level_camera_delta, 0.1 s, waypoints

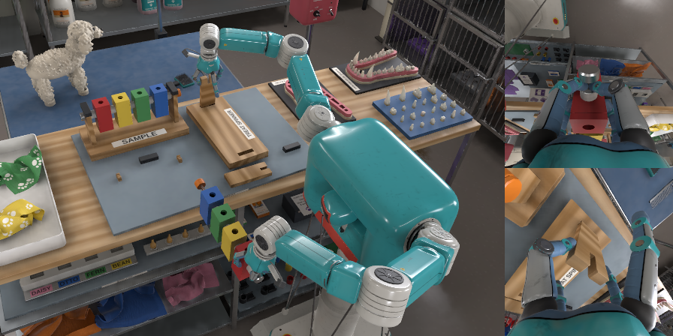R -107 1081 1607, -5 97 23, 87 -7 48, 54, tips 0 -33 123, 77 0 122, 0 35 123, -81 0 120. L 68 1125 797, -15 96 23, -26 18 -95, 36, tips 0 9 121, 10 0 123, 0 -40 123, -39 0 122. Base. Camera 1256, 4 69 73, 100 -6 0

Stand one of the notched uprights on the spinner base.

R499499496500499500485t500518494i501500500m500473490r496500497 L500498500503500502485t502478485i463508466m508543477r543503476
